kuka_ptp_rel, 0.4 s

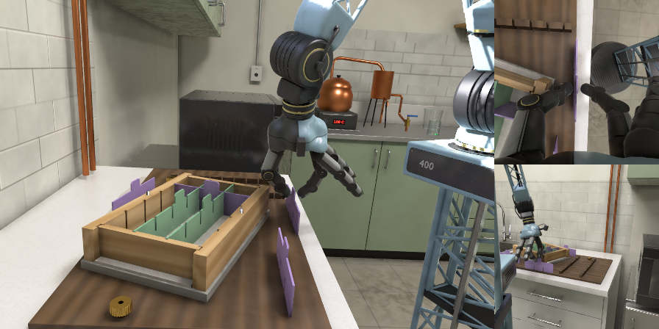R joints -1 21 -12 133 160 -37 30, 455 -147 86, -21 -24 -95, -90 43 9, 14, tips 0 -19 175, 30 124 157, 0 18 178, -30 125 157. Torso joints 561. Camera 865 461 331, -42 -87 -26, -90 42 6

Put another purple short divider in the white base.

PTP_REL {A1 -0.02, A2 0.04, A3 0.02, A4 -0.05, A5 0.00, A6 -0.04, A7 0.03}
GRIP(5.8)
SET_thumb({thumb_x 0.0, thumb_y 4.1, thumb_z 0.0})
SET_middle({middle_x 0.0, middle_y -3.9, middle_z -0.1})
